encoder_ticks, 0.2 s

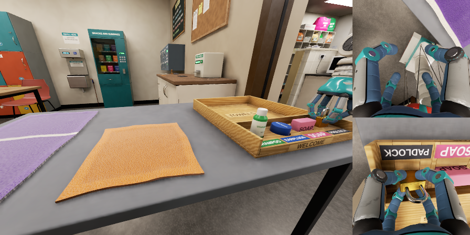R joints 53 123 -92 97 130 -56 -60, 229 -649 54, 4 17 -99, 87 48 11, 23, tips 0 -19 122, 18 0 123, 0 17 122, -16 0 123. L joints 81 87 -63 126 -75 90 41, 367 320 170, 0 0 -100, 95 -31 0, 60, tips 0 37 123, 37 0 123, 0 -36 123, -37 0 123. Torso joints 356. Base. Camera 157 -48 205, 80 -48 -37, -52 -86 0
2653,3448,1003,3155,3526,1411,1370,23,0,-19,122,18,0,123,0,17,122,-16,0,123,2966,3035,1335,3484,1190,3078,2510,60,0,37,123,37,0,123,0,-36,123,-37,0,123,356,0,0,2048

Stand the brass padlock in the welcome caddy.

2654,3445,999,3151,3535,1412,1362,8,0,-11,118,1,3,114,2,2,115,-3,3,116,2965,3035,1335,3484,1190,3077,2510,60,0,38,123,37,0,123,0,-36,123,-36,0,123,356,0,0,2048
